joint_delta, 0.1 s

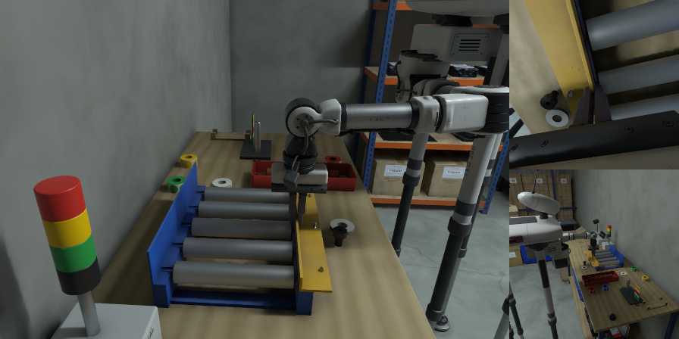R joints -89 97 92 94 84 88 92, 644 363 82, 0 1 -100, 99 -12 0, 5. Torso joints 647. Base. Camera 773 1019 500, -5 -91 -42, -100 5 1

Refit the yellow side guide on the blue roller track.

R501500500499500501500518 B500500500
